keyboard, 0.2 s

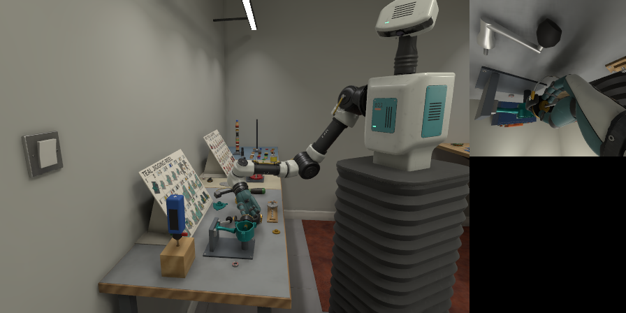R 34 431 911, 0 -1 -100, 45 89 -1, 23, tips 15 27 124, 24 65 126, 6 66 125, -10 41 57, -22 42 52. Base. Camera 1300, 0 21 98, 100 2 0

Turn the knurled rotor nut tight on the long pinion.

> d1 r2 i3 j23 z6 middle 0 1 0
